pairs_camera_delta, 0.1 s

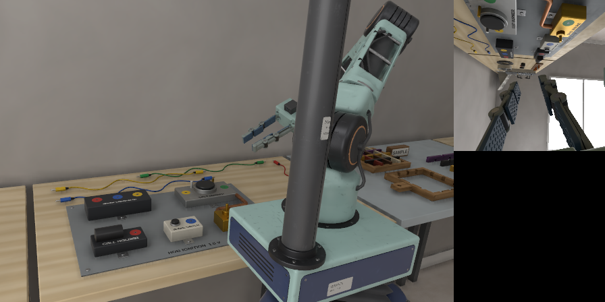R 77 -30 1129, -80 49 -34, 59 54 -60, 35. Base. Camera 524, 6 -95 -31

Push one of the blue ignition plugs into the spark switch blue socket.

position x=-9 y=+16 z=-1 rotation rx=+7.8 ry=-11.1 rz=-7.2 grip=-5 | base forward=+0 left=+0 turn_left=+0.0
